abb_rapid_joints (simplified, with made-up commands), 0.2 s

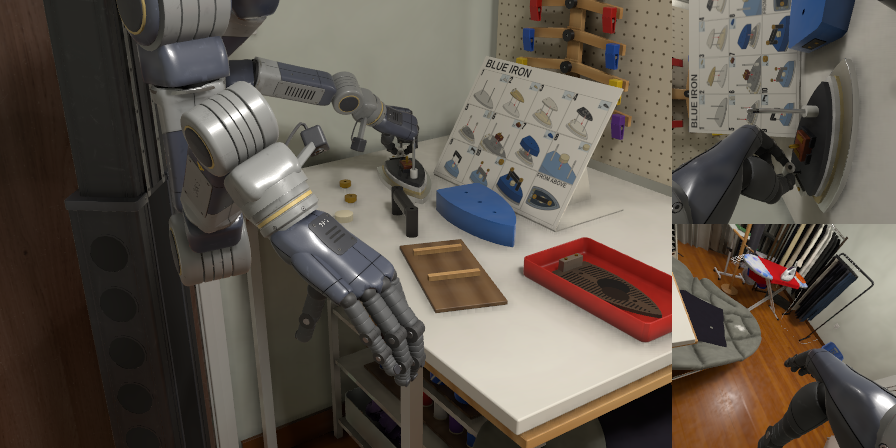R joints 41 4 19 127 22 -100 -31, 302 -420 1040, 0 0 -100, 94 -34 0, 96, tips 15 -12 123, 21 106 124, 4 106 125, -13 107 122, -28 104 102. L joints -42 -45 66 88 14 -23 -20, 260 618 887, -6 65 -76, -100 -8 1, 2, tips 15 -35 124, 16 -60 125, 6 -44 68, -9 -40 60, -21 -39 54. Torso joints 718. Base. Camera 394 -1030 1441, -16 90 -41, 99 16 -4
T_ROB_R: MoveAbsJ [41.3,3.9,19.1,126.6,22.4,-99.8,-30.8], v10, fine, tool0;
T_ROB_R: g_MoveTo 96.0;
T_ROB_R: Set_thumb [14.9,-12.0,123.1];
T_ROB_R: Set_index [21.1,105.6,124.2];
T_ROB_R: Set_middle [3.9,106.3,125.3];
T_ROB_R: Set_ring [-12.5,106.7,121.6];
T_ROB_R: Set_little [-28.2,104.4,102.2];
T_ROB_L: MoveAbsJ [-41.6,-45.2,66.1,88.4,14.2,-22.8,-20.3], v10, fine, tool0;
T_ROB_L: g_MoveTo 2.5;
T_ROB_L: Set_thumb [14.9,-34.7,124.0];
T_ROB_L: Set_index [15.6,-60.4,124.9];
T_ROB_L: Set_middle [6.5,-43.9,68.1];
T_ROB_L: Set_ring [-9.4,-39.7,60.2];
T_ROB_L: Set_little [-20.5,-39.1,54.3];
Set_torso [717.7];
Set_base [0.0,0.0,0.0];

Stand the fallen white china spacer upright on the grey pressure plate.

T_ROB_L: MoveAbsJ [-41.7,-48.1,66.8,92.5,16.3,-25.9,-19.7], v150, fine, tool0;
T_ROB_L: g_MoveTo 0.0;
T_ROB_L: Set_thumb [15.1,-40.8,122.1];
T_ROB_L: Set_index [16.5,-54.5,123.1];
T_ROB_L: Set_middle [6.4,-43.8,66.7];
T_ROB_L: Set_ring [-9.5,-39.8,59.5];
T_ROB_L: Set_little [-20.5,-39.9,53.2];
